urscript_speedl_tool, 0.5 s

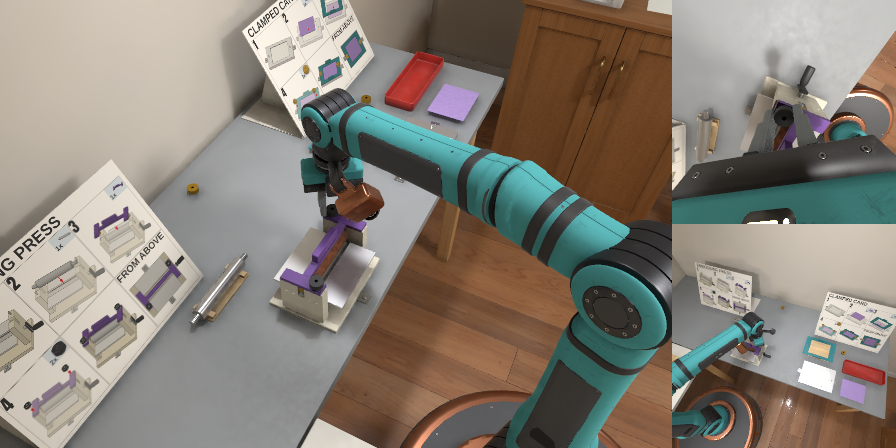R -14 868 817, 0 100 0, 99 0 16, 26. Camera 1795, -1 75 67, 100 1 0

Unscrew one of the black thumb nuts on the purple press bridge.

speedl(in_tool([-0.002, -0.001, 0.000, 0.00, 0.00, -0.32]), a=5)
rq_move(161)
